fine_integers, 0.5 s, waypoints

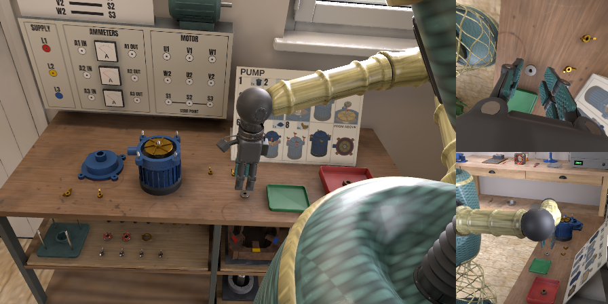R 575 -90 73, 0 0 -100, 93 -37 0, 42. Base. Camera -17 257 693, 71 -35 -62, -38 -92 7
57532,-9027,7309,-26012,-17583,-9,4246,0,0,0

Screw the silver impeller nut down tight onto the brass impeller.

57067,-9831,2050,-26060,-17516,58,4247,-1,0,0
